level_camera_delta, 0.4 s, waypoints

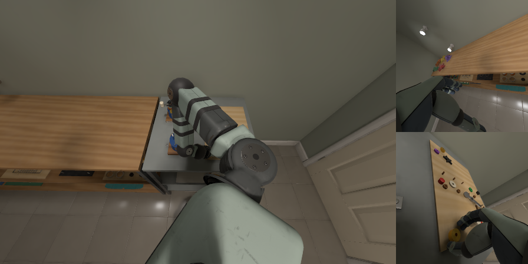R 72 704 330, 1 100 0, 80 -1 60, 35, tips 13 15 105, 20 63 105, 5 63 105, -8 34 55. L -533 311 -29, 0 100 0, 81 0 -59, 81, tips 13 10 103, 18 -89 104, 3 -89 105, -11 -90 102. Base. Head -54 55. Camera 733, 0 82 57, 100 0 0

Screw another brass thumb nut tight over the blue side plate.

R500506500500500500501t501500500i500500500m500500500r500500500 L500500500500500500500 B500500500
